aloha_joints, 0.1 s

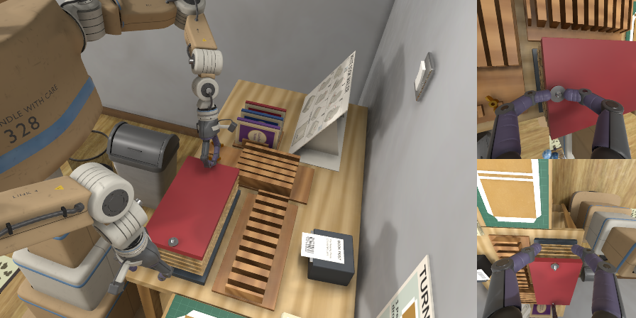R joints 102 24 -109 94 -66 13 -21, 414 -160 200, -1 16 -99, -100 -4 0, 49, tips 0 -33 146, 0 33 147. L joints 88 54 -109 111 -47 -10 -126, 399 255 130, 24 -31 -92, 0 -95 32, 17, tips 0 19 130, 0 -15 130. Torso joints 587. Base. Camera 680 -473 914, -19 69 -69, 94 32 6
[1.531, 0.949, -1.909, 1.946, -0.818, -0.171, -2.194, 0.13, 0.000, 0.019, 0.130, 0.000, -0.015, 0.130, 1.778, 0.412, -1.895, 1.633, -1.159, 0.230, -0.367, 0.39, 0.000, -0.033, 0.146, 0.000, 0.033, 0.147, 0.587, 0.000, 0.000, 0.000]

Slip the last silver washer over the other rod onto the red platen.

[1.530, 0.950, -1.909, 1.946, -0.817, -0.172, -2.195, 0.02, 0.000, 0.017, 0.129, 0.000, -0.012, 0.130, 1.779, 0.411, -1.895, 1.633, -1.160, 0.230, -0.367, 0.39, 0.000, -0.034, 0.146, 0.000, 0.033, 0.147, 0.587, 0.000, 0.000, 0.000]
